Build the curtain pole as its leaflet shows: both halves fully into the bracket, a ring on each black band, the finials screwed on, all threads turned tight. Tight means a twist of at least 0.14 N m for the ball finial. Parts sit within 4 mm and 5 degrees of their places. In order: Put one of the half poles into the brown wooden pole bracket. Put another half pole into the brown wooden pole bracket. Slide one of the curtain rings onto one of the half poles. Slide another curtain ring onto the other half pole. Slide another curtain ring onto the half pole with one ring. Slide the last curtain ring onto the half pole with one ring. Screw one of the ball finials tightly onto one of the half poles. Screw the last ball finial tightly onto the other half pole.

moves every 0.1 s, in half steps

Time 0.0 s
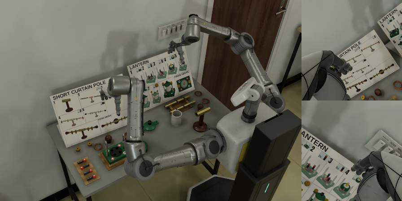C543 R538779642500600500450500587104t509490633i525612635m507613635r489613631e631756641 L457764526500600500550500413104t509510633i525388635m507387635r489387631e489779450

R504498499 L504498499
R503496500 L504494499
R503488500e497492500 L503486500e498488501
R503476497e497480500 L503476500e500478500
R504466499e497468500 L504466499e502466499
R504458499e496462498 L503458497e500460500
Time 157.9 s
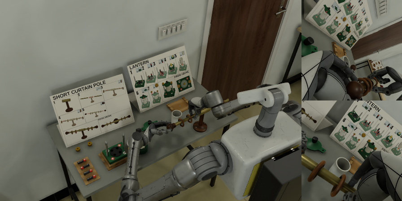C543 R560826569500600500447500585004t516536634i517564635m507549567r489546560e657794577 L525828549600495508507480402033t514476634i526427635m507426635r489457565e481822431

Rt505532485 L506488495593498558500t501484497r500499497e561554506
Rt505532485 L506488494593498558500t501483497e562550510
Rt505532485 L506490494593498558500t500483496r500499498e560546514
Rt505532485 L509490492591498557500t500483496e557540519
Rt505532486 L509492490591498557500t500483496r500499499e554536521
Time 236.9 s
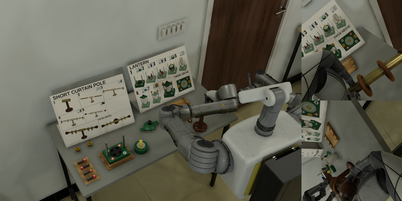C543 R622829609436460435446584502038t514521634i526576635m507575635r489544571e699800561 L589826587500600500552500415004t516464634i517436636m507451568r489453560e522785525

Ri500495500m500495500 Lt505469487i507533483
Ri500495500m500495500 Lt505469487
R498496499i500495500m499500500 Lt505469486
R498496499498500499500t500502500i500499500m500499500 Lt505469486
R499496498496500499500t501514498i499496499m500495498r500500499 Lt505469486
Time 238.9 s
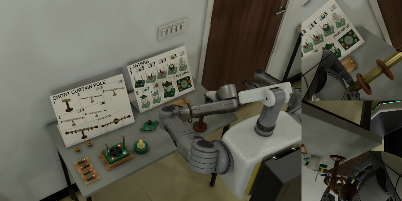C543 R622830608418456464482580443032t514521634i526569635m507570635r489546560e698794565 L589827587501600500552499415002t517462633i517436636m507451568r489453560e522785524

R499500496490500493500t503533491 Lt503472488
Rt503533490 Lt503472488i507534482
Rt503533490 Lt503472488
Rt503533490 Lt503472488
R499496496500500500500t503532490 Lt503472488
Rt503532490 Lt503472488
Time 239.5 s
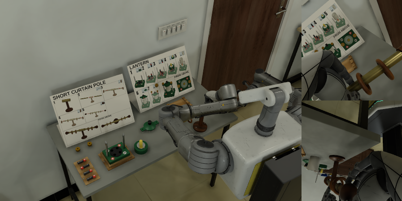C543 R622829608417457466483579441032t514521634i526569635m507570635r489546560e699793564 L589827587501600499552499415002t517462633i517436636m507451568r489453560e522785524

R499498498t503532491 Lt503472488
Rt503532491 Lt503472488
Rt503532491 Lt503472488
Rt503532490 Lt503472488
R499496496500500500500t503532490 Lt503472488
Rt503532491 Lt503472488
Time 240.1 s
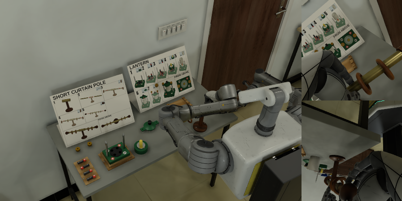C543 R622829608417457465483579441032t514522634i526569635m506570635r489546560e699793564 L589827587500600500552499415002t517462633i517437635m507451568r489453560e522785524

Rt503532491 Lt503472488
Rt503532491 Lt503471488
Rt502527493i498489496m500489496 Lt503471488
Rt501512498i499495499m500495499 Lt503471488
Rt500499500i500501500m500500501 Lt503471488
Rm500501500 Lt503471488
Ri500501500 Lt503471488
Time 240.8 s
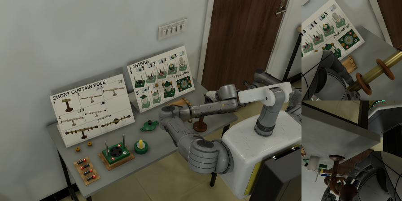C543 R622829608417457465483579441036t513518634i526570635m506571636r489546560e699793564 L588827587500600500552500415002t516462634i517437635m507451568r489453560e522785524

Rt500501500i500501500m500501499 Lt503471488
Rt500500499i500503500m500502500 Lt503471487
Rt500497499i500508500m500508500r500499502 Lt503471487
Rt499495499i500511500m500511500r500499506 Lt502471487
Rt499493500i500513500m500513500r500498508 L497488497t502471487
Rt499496500r500498507 Lt502471487
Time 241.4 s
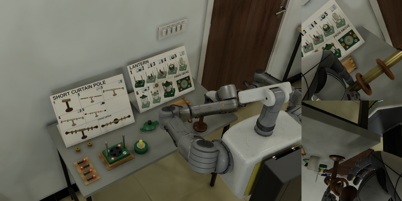C543 R622829608417456466483579441053t512513633i526582635m506582635r489545566e699793564 L589827587500600500552500415002t516463633i517438635m507451568r489453560e522785524

Rt500500501r500499505 Lt502471487
Rt500503500 Lt502471487
Rt501504500r500500502 Lt502471487
Lt502471487
Rt500501500 Lt502471487
Lt502471487
R506498502 Lt502471487
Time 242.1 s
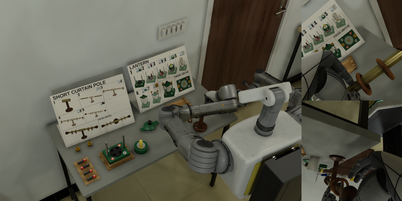C543 R622829608417456466483579441056t513515634i526586635m506587635r489543571e699793564 L589827587500600500552500415002t516462633i517438635m507451568r489453560e522785524

R517498507499498498500 Lt502471487
R522494511502498501500 Lt502471487
R522488511507500504500 Lt502471487
R520482510514500508500 Lt502471487
R521476513519500512500 Lt502471487
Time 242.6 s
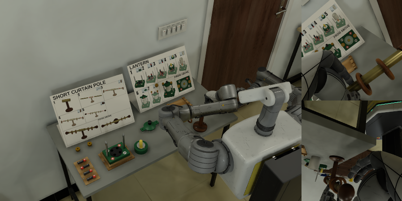C543 R627828612418456463481581445056t513515634i526586635m506587635r489543571e698792566 L589827587500600500552500415002t516462633i517438635m507451568r489453560e522785524

R525458514521500515500 Lt502471487
R525440514521500513500 Lt502471487
R520428510514500508500 Lt502471487
R513430504i499500500 Lt502471487
R506444500 Lt502471487
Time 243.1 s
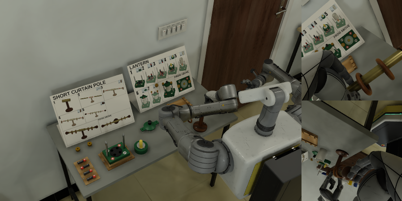C543 R633814615422455457474586456056t513515634i526587635m506587635r489543571e702786566 L589827587500600500552500415002t516463633i517438635m507451568r489453560e522785524

R504458499 Lt502471487
R501474498 Lt502471487
Lt502471487
Lt502471487
Lt502471487
Lt502471487
Lt502471487
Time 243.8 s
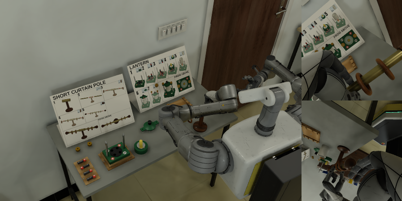C543 R634809616422454457474586456056t513515634i525587635m506587635r489543571e704784566 L589827587500600500552500415002t516463633i517438635m507451568r489453560e522785524

Lt502471487
R500496494 Lt502471487
Lt502471487
Lt502471487
Lt502471487
Lt502471487
L499498496t502471487
Lt502471487
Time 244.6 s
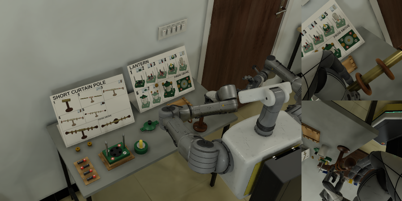C543 R634809616422454457474586456056t513515634i525587635m506587635r489543571e704784566 L589827587500600500552500415001t517462633i517438635m507451568r489453560e522786524

Lt502471488
Lt501472488i506531484
Lt501472488
L499498496t502472488
Lt502471488
Lt502472488
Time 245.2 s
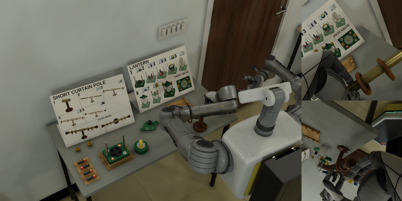C543 R634809616422454457474586456056t513515634i525587635m506587635r489543571e704784566 L589828587500600500552500415000t517461633i518440634m507451568r489453560e522786524

Lt501472488i505529485
Lt501475490i505526487
Lt500488496i502512495
Lt500501500i500501500
Li500499500
L499494498
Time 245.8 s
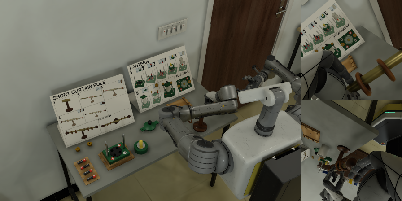C543 R634809616422454457474586456056t513515634i525587635m506587635r489543571e704784566 L589828587500600500552500415003t516464633i518438635m507451568r489453560e522786524

Lt500500499i500500499
Lt500501499i500500499
Lt499505500i500495500m500501502r500501502
Lt498510500i499489500m500499504r500502505
Lt498512501i499485500m500500505r500501506
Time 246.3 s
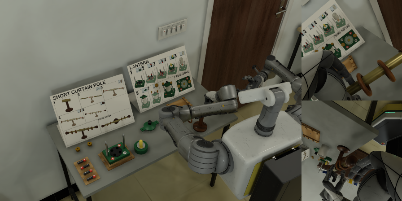C543 R634809616422454457474586456056t513515634i525587635m506587635r489543571e704784566 L589828587500600500552500415014t515471633i517430635m507451571r489455563e522786524

Lt499507501i499490501m500503506r500501506
Li499496501m500503506r500501505
Lm500500506r500502505
Li500502500m500499504
Li500501500
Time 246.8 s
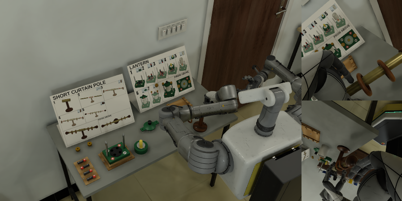C543 R634809616422454457474586456056t513515634i525587635m506587635r489543571e704784566 L589828587500600500552500415021t514476634i516423636m507453579r489457571e522786524

Lm500500502
hold
L499486498e500486506
L497468497e497470511
L496456499e493454515
L498456499e495444517
L497448497e492424520
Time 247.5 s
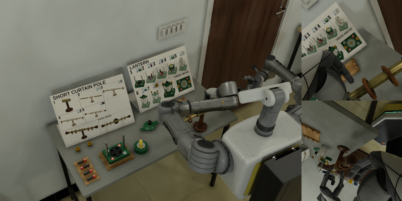C543 R634809616422454457474586456056t513515634i525587635m506587635r489543571e704784566 L588821587500600501552500415021t514476634i516423636m507453580r489457571e521778527

L492434493e484410518
L469430478e458396506
L439436459e434400490
L418450446498500499500e416414473
L409458441e412436461
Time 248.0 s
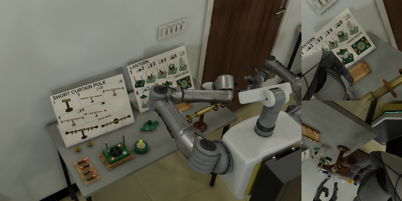C543 R634809616422454457474586456056t513515634i525587635m506587635r489543571e704784566 L578806580500600501552501415021t514475634i516423636m507453580r489457571e507754526

L418466448
L432476454
L450482466
L462488474
L477492485
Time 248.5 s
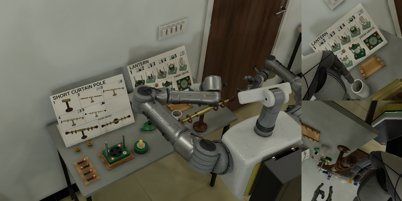C543 R634809616422454457474586456056t513515634i525587635m506587635r489543571e704784566 L562800571500600501552500415021t514475634i516423636m507453580r489457571e491748517

L490496493
hold
hold
hold
hold
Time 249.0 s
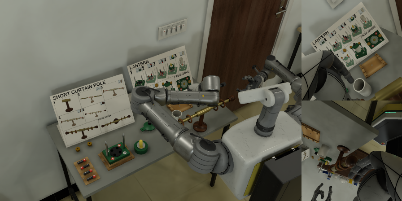C543 R634809616422454457474586456056t513515634i525587635m506587635r489543571e704784566 L561800570500600500552500415021t514475634i516423636m507453580r489457571e490748516

hold
hold
hold
hold
hold
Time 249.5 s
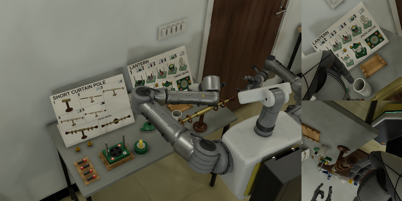C543 R634809616422454457474586456056t513515634i525587635m506587635r489543571e704784566 L561800570500600500552500415021t514475634i516423636m507453580r489457571e490748516

done
